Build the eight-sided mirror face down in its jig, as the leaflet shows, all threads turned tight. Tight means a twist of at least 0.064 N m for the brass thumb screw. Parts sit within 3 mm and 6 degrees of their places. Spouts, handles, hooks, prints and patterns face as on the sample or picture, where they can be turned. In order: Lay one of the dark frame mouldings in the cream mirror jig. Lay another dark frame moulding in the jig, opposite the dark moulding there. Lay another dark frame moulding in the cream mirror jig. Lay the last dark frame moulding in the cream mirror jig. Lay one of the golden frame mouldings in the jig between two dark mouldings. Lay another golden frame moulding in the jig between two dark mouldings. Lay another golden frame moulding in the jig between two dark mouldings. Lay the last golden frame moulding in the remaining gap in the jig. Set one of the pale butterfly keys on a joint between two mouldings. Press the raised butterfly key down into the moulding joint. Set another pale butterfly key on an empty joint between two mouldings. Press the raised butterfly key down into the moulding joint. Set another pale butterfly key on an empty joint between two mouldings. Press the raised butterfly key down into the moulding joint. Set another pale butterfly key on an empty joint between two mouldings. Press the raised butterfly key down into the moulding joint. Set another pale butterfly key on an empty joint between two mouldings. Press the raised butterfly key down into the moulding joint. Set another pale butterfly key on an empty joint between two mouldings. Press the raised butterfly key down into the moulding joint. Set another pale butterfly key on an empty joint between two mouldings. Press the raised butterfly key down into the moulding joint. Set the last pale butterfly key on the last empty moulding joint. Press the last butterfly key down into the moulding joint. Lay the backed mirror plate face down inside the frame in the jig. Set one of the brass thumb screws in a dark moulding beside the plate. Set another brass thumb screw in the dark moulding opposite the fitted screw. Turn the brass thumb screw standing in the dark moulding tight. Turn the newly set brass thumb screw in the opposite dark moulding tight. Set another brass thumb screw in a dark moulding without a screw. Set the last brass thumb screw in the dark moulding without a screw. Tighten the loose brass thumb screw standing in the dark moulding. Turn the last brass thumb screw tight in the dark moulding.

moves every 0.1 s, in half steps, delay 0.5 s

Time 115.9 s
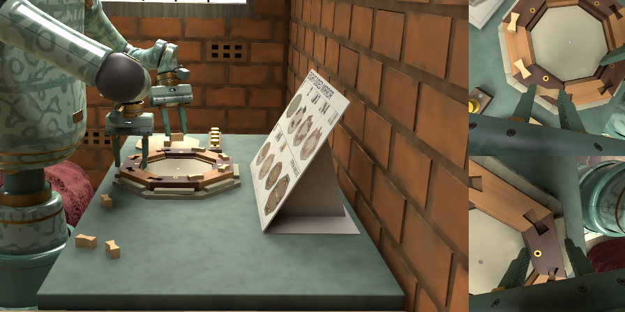C517 R437615578500600499400500496055e446547507 L461601609519590460409501460034e412562692

hold
R499500502
hold
hold
hold
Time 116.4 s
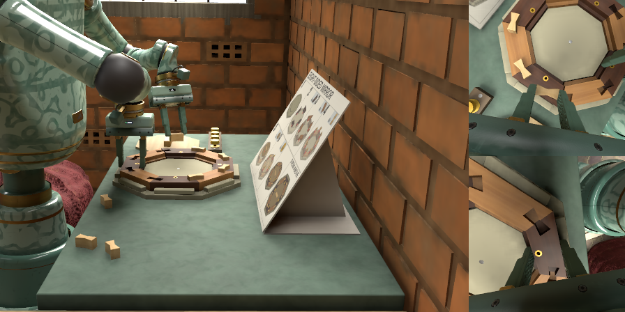C517 R437615578500600500400500496042e446548507 L461601609519590460409501460034e412562691

R500498500500500500512
hold
R500496500
R498496500
R498490500 L493500498
R500484498 L486502495501498498500
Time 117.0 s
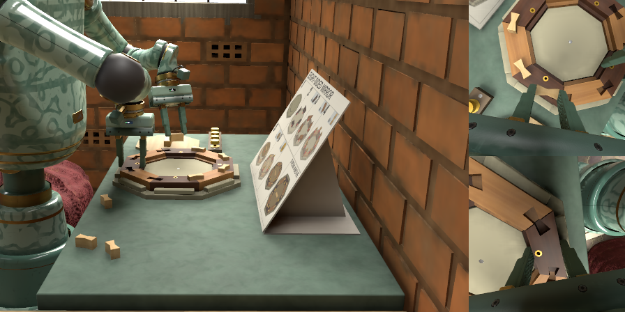C517 R437615579500600500400500496049e446547507 L461601609519590460409501460034e412562691

R499482488500492500500 L480506493501498496500
R497482474500482500500 L473508490501498496500
R498486451500474500500 L471508491503496495500
R497490431500468500500e486496429 L473506490
R496494410500466500500 L479506491501498498500
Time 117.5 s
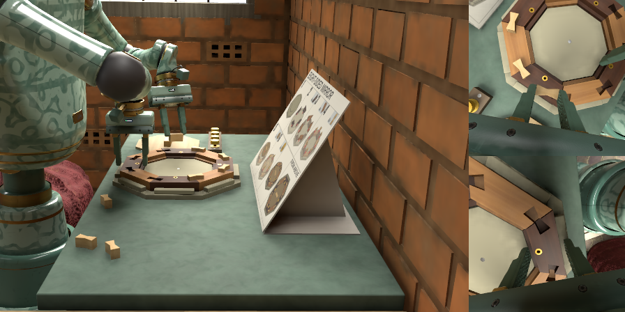C517 R437613579500600500400500496054e446546507 L460601609520590460409502459034e411562691

R495498400500464500500 L484504494501498498500
R493500392498464500500 L491502496
R492500390498466500500
R494500390500466500500
R494500390500464500500
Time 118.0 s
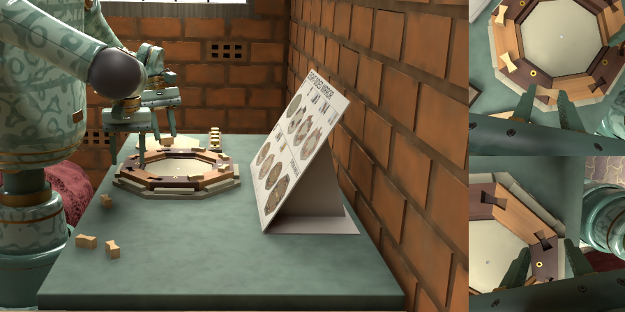C517 R436609564500600500404500473054e444544492 L454603606524589462410506457034e407565691

R494500388498464500500
R494500388498464500500
R494500390500464500500
R494500390500464500500
R494500390498466499500
